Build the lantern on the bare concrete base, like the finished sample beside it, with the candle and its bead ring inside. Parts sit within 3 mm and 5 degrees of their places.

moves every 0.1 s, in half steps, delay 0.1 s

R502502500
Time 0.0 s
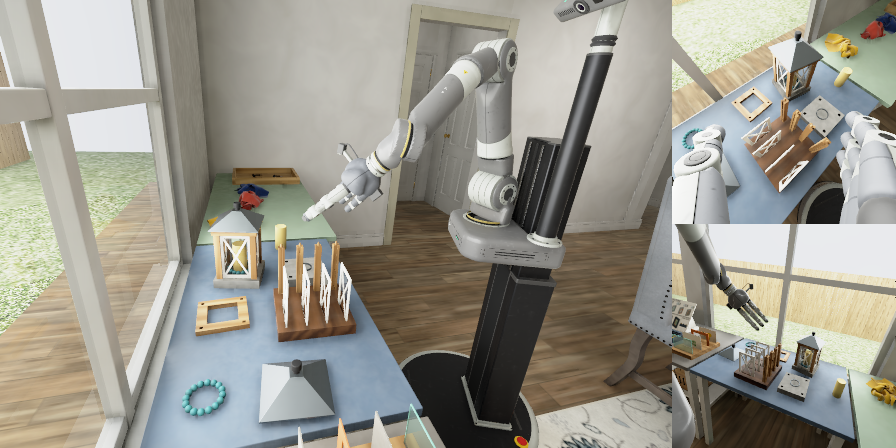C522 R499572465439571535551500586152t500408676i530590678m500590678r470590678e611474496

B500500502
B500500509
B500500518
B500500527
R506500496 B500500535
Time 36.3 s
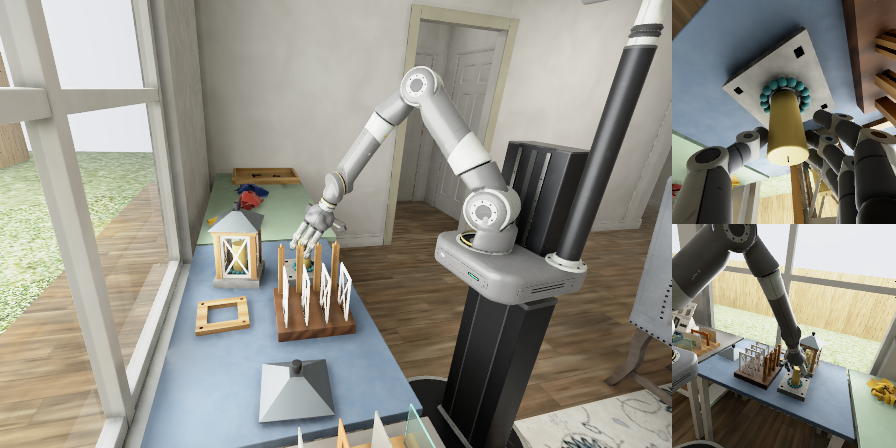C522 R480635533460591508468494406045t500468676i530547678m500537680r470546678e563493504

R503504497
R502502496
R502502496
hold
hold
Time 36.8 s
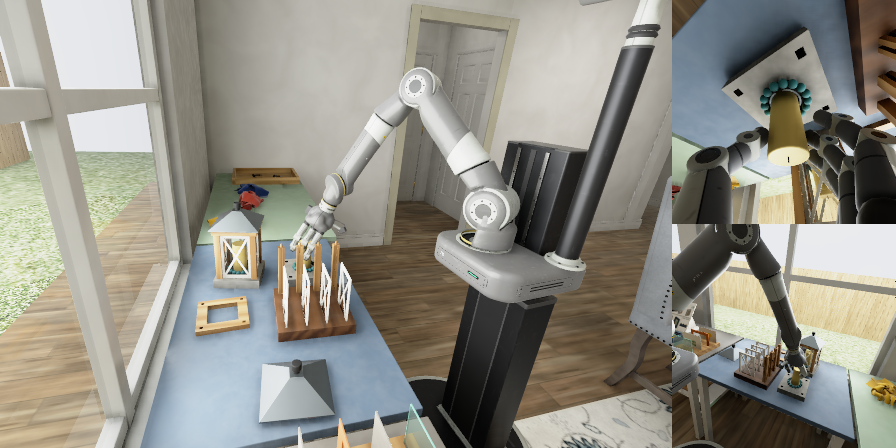C522 R480637534460591508468494406045t500469676i530547678m500537680r470546678e563494504

Rt500499500m500495499
R502496496t500499500m500499500
R502476496t500499500i500502500m500502500r500502500e501492489
R503456497t500498500i500503500m500503500r500503500e508480477
R504440495501498498500t500497500i500505500m500504500r500505500e514476469
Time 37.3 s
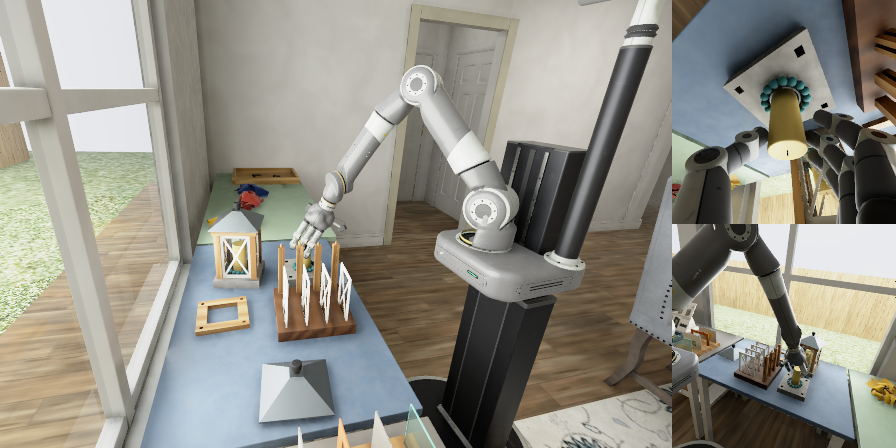C522 R480633533460591508468494406048t500467676i530547678m500538680r470547678e563492501

R503430493501496494500t500488500i500508500m500509499r500508500
R509418486503488488500t500485500
R515408476505480485500i500503500r500503500
R530414459506474483500i500498500m500502499r500498500
R544428443504470482500i500495500m500500499r500495500
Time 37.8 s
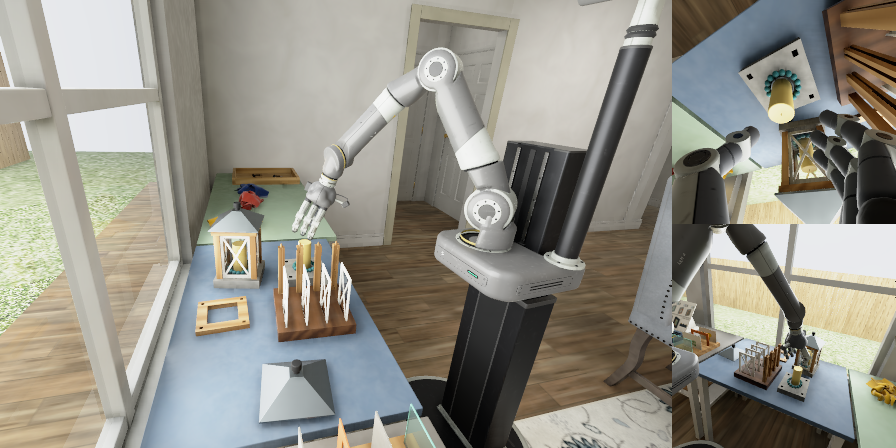C522 R483611530467594506479499402071t500453676i530555678m500547679r470554678e570482488

R553450432502468481500i500493499r500493500
R560466427501468483500i500494500r500494500
R566480425497468483500i500496500
R567488427493468481500
R561506434493472481500
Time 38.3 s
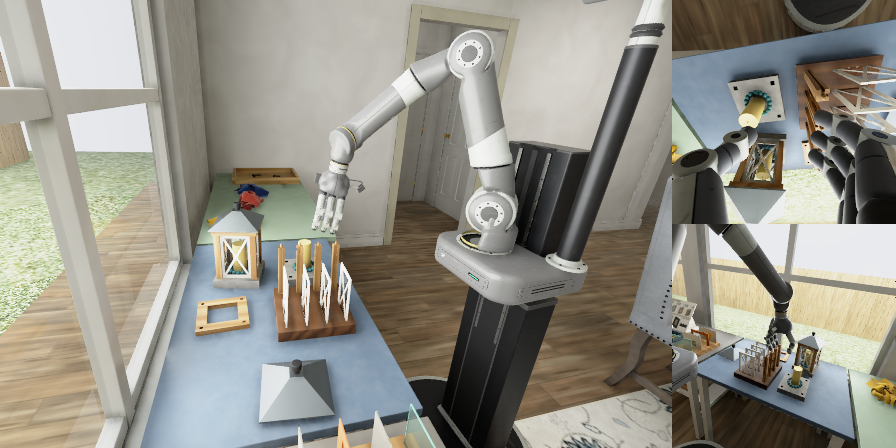C522 R498600509481598500509502400072t500451676i530547678m500547678r470547678e584474477

R552522440492478483500
R534532456492486488500
R517534477496494494500
R508524493
R504508500498500499500
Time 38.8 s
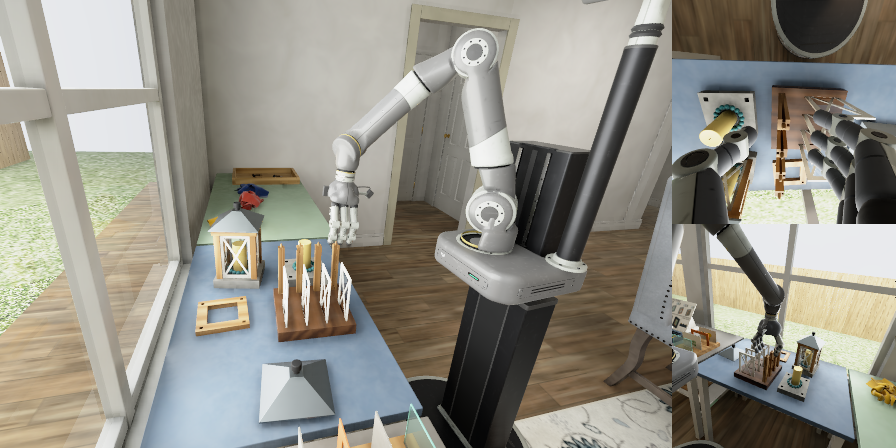C522 R507606497492599494523496403072t500451676i530547678m500547678r470547678e585473475

hold
hold
hold
hold
R504502502
R504502506
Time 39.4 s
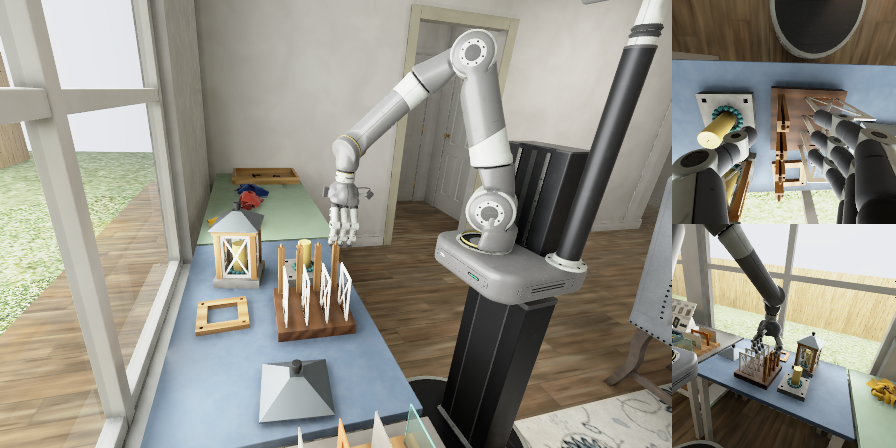C522 R507606497492599493523495403072t500451676i530547678m500547678r470547678e585474475

hold
hold
hold
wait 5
R501516498500498500500t500503500i500497500m500497500r500497500
R500532496t500511500i500489500m500489500r500489500
